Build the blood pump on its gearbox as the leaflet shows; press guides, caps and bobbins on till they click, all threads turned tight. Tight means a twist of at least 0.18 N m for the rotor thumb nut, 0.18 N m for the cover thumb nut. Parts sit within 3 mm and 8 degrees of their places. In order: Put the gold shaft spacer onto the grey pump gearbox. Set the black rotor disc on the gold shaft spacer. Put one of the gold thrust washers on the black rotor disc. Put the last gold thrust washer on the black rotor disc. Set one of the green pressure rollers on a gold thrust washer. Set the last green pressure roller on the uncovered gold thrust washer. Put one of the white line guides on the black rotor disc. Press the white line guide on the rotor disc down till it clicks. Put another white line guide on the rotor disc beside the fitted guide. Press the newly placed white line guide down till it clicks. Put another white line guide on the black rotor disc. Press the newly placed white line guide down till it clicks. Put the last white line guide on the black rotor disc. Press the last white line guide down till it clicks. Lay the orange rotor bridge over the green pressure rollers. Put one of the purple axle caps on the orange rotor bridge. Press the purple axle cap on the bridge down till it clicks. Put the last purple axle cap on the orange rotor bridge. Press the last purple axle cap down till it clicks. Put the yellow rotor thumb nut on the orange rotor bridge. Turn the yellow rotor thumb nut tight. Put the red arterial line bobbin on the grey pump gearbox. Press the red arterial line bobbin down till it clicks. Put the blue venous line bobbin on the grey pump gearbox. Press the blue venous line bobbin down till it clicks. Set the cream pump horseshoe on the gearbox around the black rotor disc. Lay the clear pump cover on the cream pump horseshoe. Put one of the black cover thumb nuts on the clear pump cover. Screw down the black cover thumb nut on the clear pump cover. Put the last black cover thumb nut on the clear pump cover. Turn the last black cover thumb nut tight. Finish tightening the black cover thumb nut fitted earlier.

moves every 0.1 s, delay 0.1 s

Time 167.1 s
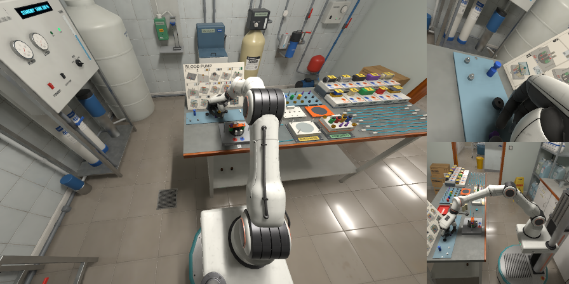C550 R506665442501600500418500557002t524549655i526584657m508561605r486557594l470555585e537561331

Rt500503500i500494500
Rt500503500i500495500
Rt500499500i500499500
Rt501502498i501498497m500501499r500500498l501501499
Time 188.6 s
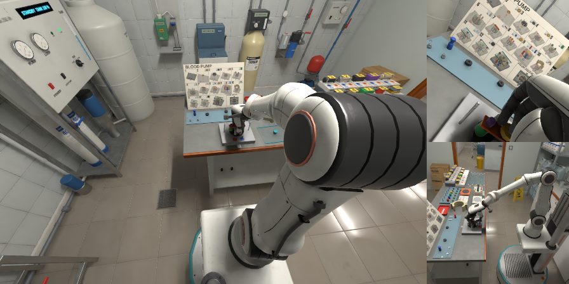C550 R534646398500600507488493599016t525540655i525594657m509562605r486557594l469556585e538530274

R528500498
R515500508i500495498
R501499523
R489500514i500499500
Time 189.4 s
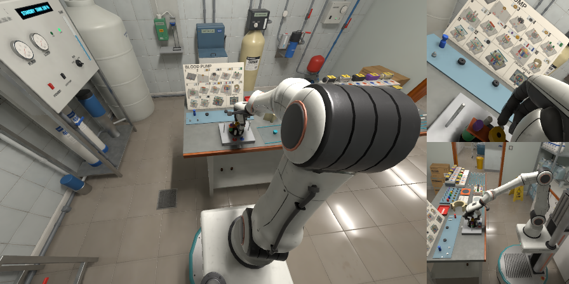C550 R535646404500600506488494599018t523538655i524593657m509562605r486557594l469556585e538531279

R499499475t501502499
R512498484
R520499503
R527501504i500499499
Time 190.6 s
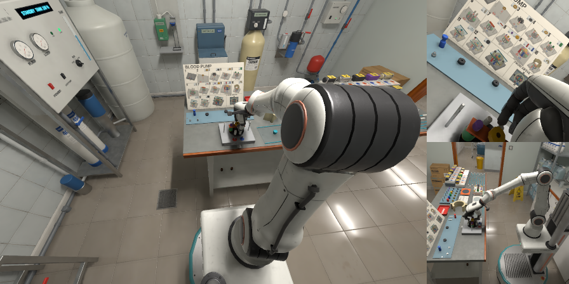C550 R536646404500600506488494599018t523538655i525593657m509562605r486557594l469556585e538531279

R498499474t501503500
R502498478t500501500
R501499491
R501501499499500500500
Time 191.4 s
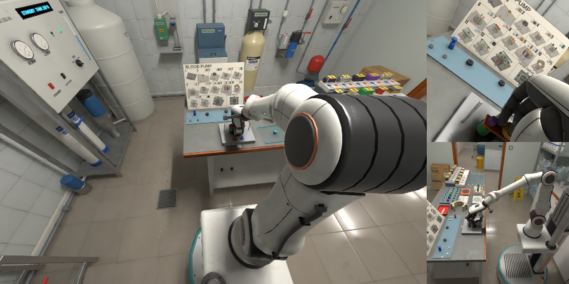C550 R533646397500600506488494599016t525541655i525593657m509562605r486557594l469556585e537529273

R519499511i499500500
R528499505
R529500497
R516500508
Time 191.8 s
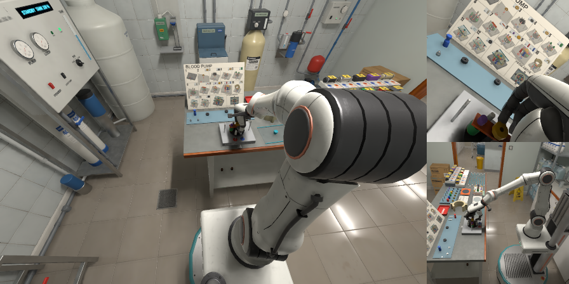C550 R540646399500600506488494599017t525541655i524597658m509562606r486557594l469556585e539530275

R501499523i500496498
R488500514i500499499
R480500496i500499500
R475498495
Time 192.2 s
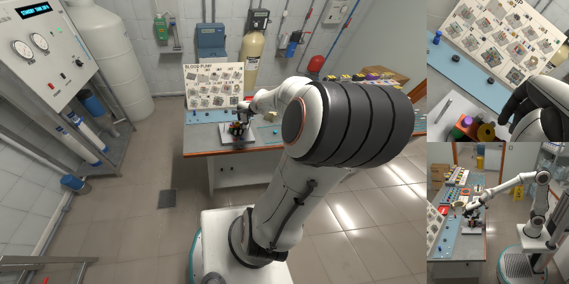C550 R541647405500600505488495599016t524540654i524593656m509562605r486557594l469556585e539531280

R475499500t502501500
R485500489
R499499475
R512498484
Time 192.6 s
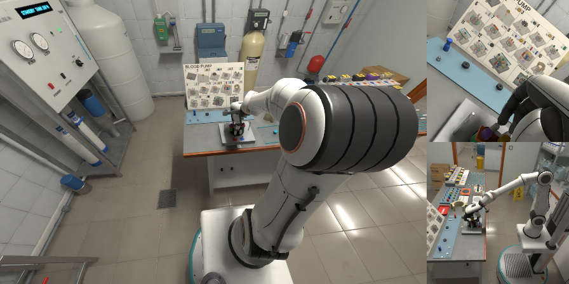C550 R533647400500600506488494599017t524540655i524594657m509562605r486557594l469556585e538530274

R520499503
R527501504
R528500497i500497499
R516500508i500495498
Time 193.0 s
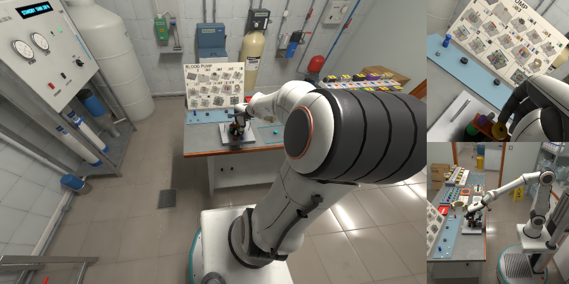C550 R541646399500600506488494599018t524540655i524597658m509562606r486557594l469556585e539530275

R501500523
R489500514i500499500
R481499496
R475498495
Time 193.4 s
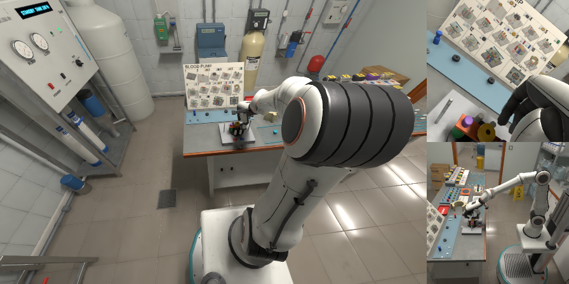C550 R540647404500600505488495599017t523539655i524593656m509562605r486557594l469556585e538531279

R474499500
R486499489
R499499475t501503499
R512499485t500501500
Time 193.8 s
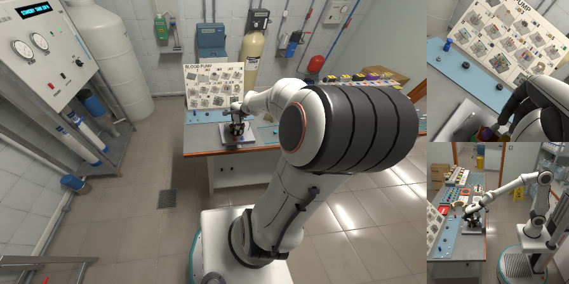C550 R533646400500600506488494599016t524540655i524593657m509562605r486557594l469556585e538530274

R520499503
R528500504
R528500497
R516500508i500495498
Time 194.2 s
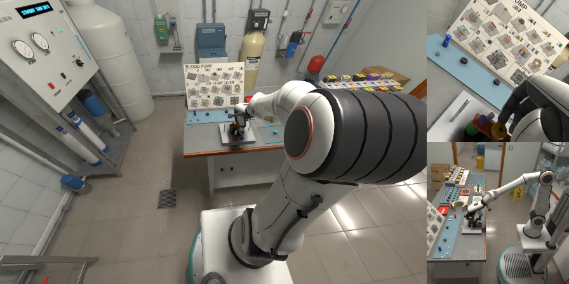C550 R541646399500600506488494599017t524540655i524596658m509562606r486557594l469556585e539530275

R501500523
R488501514i500499500
R480500496
R475498495t501500500
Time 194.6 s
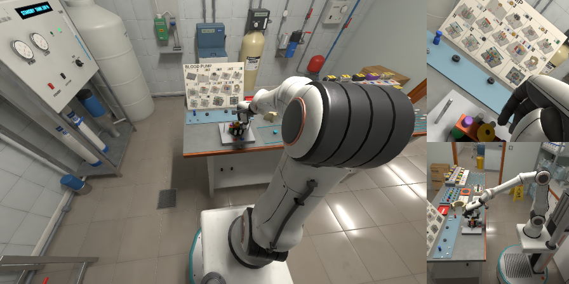C550 R540647404500600505488495599016t522540655i524593656m509562605r486557594l469556585e538531279

R475499501
R486499489t503502499
R499499475
R512498485t500500499
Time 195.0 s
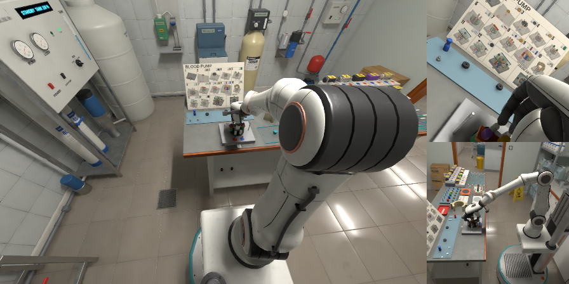C550 R533646400500600506488494599016t525540655i524593657m509562605r486557594l469556585e537530274

R520499503t499500500
R527500504
R528500497i500497498
R516500508
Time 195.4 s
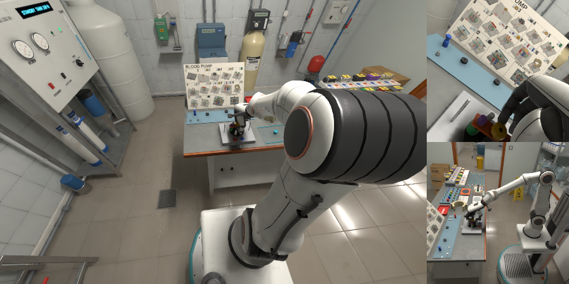C550 R541646399500600506488494599018t524540654i524596658m509562606r486557594l469556585e539530275

R502500523i500496498
R489500514i500499500
R480500495
R475498495t501500500
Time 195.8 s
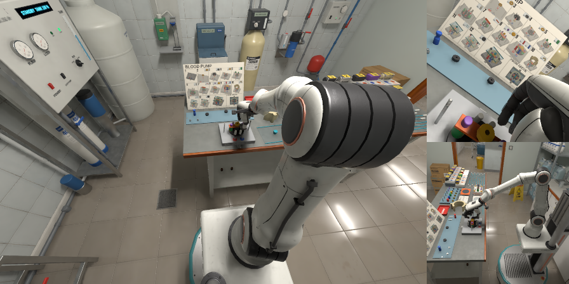C550 R541647404500600505488495599016t523540655i524593656m509562605r486557594l469556585e539531280

R475499501
R486499489
R498499474t502503499
R502499477t500501500
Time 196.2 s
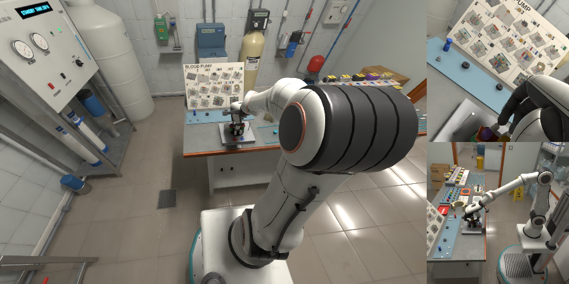C550 R533646400500600506488494599016t524540655i524593656m509562605r486557594l469556585e537530274

hold
hold
hold
hold
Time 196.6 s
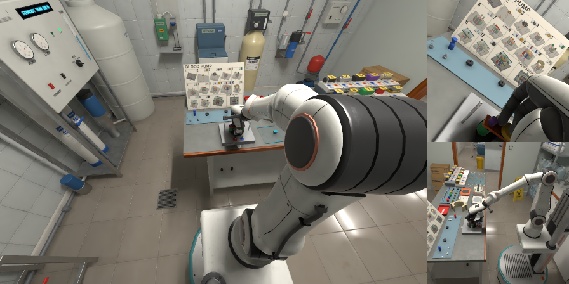C550 R533646397500600506488494599016t524540655i524593656m509562605r486557594l469556585e537529272

hold
R510499506
R520499511
R528499506i499500500
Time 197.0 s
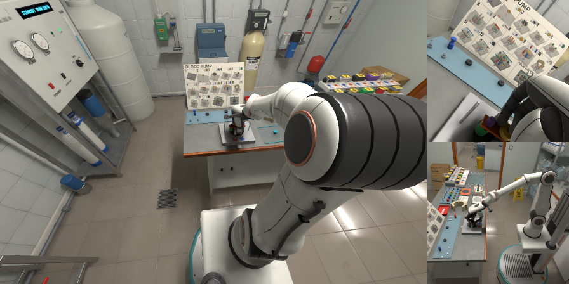C550 R537646399500600506488494599017t524540655i525595657m509562606r486557594l469556585e538530275

R529500497
R517500508
R501500522
R488500514
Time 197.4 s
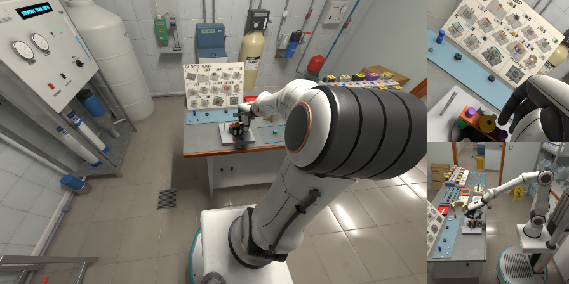C550 R543646403500600506488494599016t524540655i524594656m509562605r486557594l469556585e539530277

R480500497
R475498495t501500500
R475499500
R485499489t503503499
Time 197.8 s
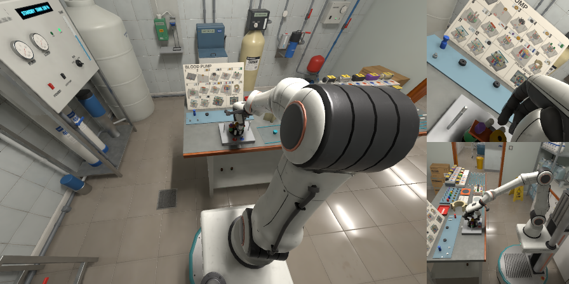C550 R533646404500600506488494599018t523538655i524594656m509562605r486557594l469556585e538530279

R499499475
R512498484
R521499503
R528501505
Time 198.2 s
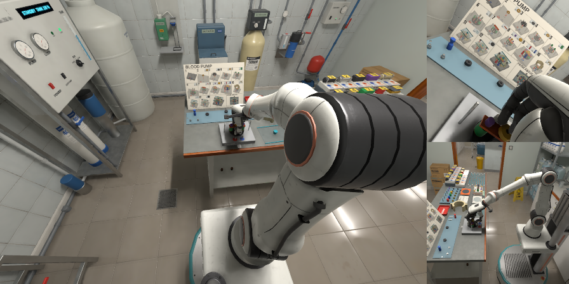C550 R536646399500600506488494599017t525540654i525596657m509562606r486557594l469556585e538530275

R530501498t499500500
R517500508
R502500523i500497499
R489500514i500499500
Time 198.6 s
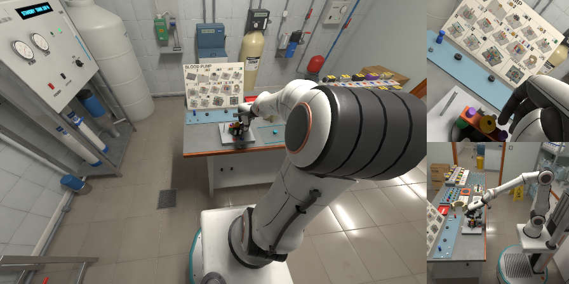C550 R543646403500600506488494599016t524540654i524594656m509562605r486557594l469556585e539530277

R480500495
R475498495t501500500
R474499501
R486500490t502502500
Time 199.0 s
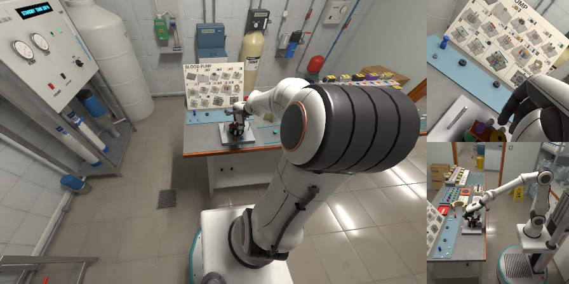C550 R533646404500600506488494599018t523538655i524594657m509562605r486557594l469556585e538530279

R500499476
R512498484
R520499502
R528500505
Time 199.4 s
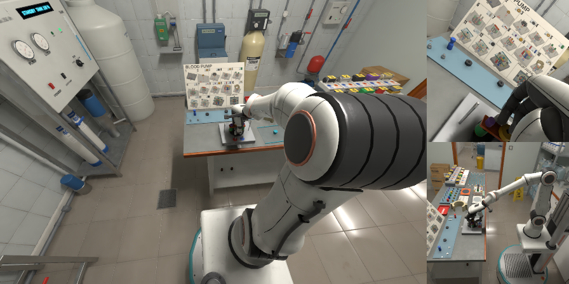C550 R535646398500600506488494599016t525540655i525594657m509562606r486557594l469556585e538530274

R534499500
R527500510
R518500524i496494499
R496501513
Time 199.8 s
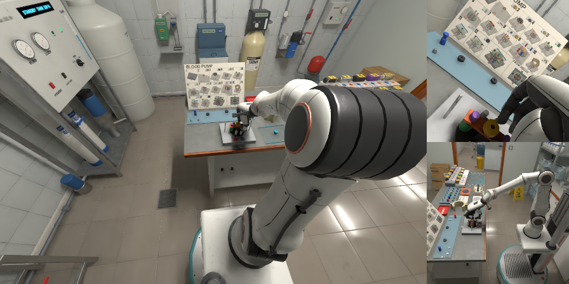C550 R543646404500600506487494599016t525541655i524594657m509562606r486557594l470556585e539531280

R480500496i500499500
R474499495t500499500
R475499501
R486499490t501502499
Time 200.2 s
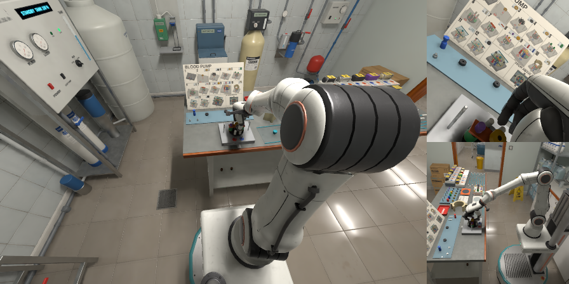C550 R535646404500600506488494599018t524538655i524593657m509562605r486557594l470556585e538530279

R500499475
R512499485
R518499504
R516500513
